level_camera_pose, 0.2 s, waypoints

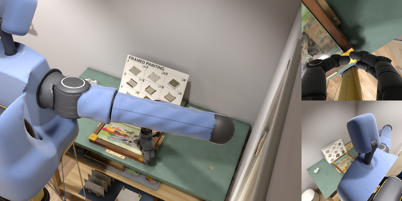R 40 1512 1120, -1 100 -1, 42 0 -91, 6, tips 0 -15 158, 15 3 157, -15 23 162. Base. Camera 1571, 3 70 72, 100 -5 0
R510878530499600499542500409006t500500500i500500500m500500500 B500500500

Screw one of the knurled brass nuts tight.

R515872533499600499535500407016t500493500i500511500m500506499
